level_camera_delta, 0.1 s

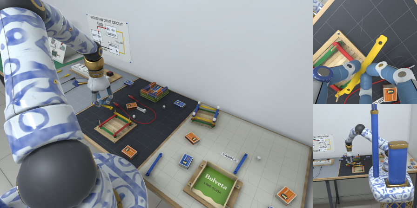R -249 518 675, -2 100 -2, 33 3 94, 7, tips 0 -15 147, 7 7 145, -7 7 145. Base. Camera 614, 0 61 79, 100 0 0

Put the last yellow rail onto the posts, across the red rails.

R515501466498520500493t500506497i498496498m501497499 B500500500
